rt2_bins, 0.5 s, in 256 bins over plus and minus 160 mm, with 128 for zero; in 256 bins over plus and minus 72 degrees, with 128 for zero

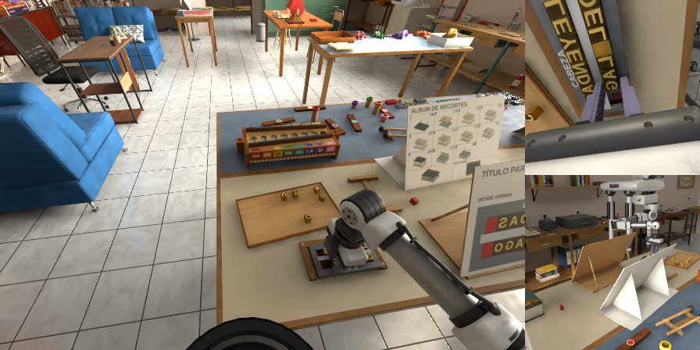R 495 -244 38, 1 0 -100, -100 -1 -1, 24. Base. Head -8 43. Camera 252 -12 610, 72 -10 -69, -14 -99 0

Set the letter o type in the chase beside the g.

0 144 124 162 128 128 139 199 128 128 128 128 128
